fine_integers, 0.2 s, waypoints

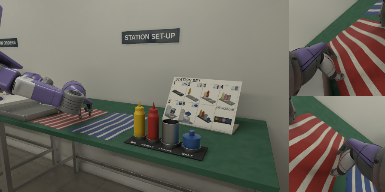R 550 -204 27, -1 0 -100, 100 -6 -1, 41, tips 15 8 124, 15 85 125, 7 44 74, -10 40 66. L 564 9 27, 0 1 -100, -100 7 0, 41, tips 15 -8 124, 15 -85 125, 6 -43 75, -10 -40 66. Base. Camera -380 -1129 402, 87 46 -19, 47 -88 0
54993,-20432,2733,-22780,-21507,54,4143,1452,818,12418,1469,8536,12531,664,4386,7426,-984,4020,6597,56366,942,2672,-21451,22906,111,4115,1502,-828,12431,1539,-8538,12520,630,-4350,7471,-989,-3989,6627,0,0,0

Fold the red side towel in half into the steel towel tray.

54919,-20501,1394,-22819,-21513,9,4152,1466,812,12419,1462,8524,12493,663,4380,7428,-982,4020,6606,56317,932,1368,-21468,22928,-11,4086,1513,-823,12432,1542,-8555,12521,626,-4348,7490,-991,-3988,6636,10,-17,0
